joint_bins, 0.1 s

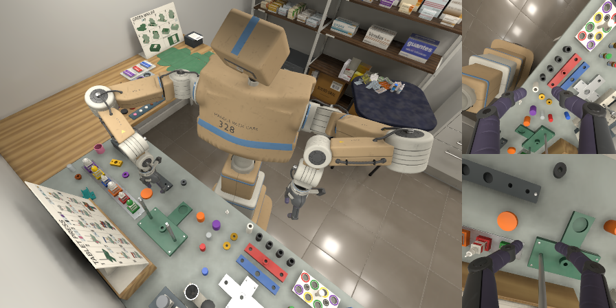R joints 96 49 -114 118 -71 -6 72, 320 -317 143, 0 0 -100, 8 100 0, 48, tips 0 -33 146, 0 32 147. L joints 129 37 -113 135 -70 22 27, 286 245 301, 0 0 -100, 93 36 1, 37, tips 0 27 146, 0 -27 147. Torso joints 614. Base. Camera 697 133 1081, -58 -17 -80, -33 94 4

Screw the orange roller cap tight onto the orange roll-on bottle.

126 115 129 127 128 127 101 98 128 128 128 128 128 128 128 128 128 128 128 129 128 76 128 128 128 128 128 128 127 128 128 128
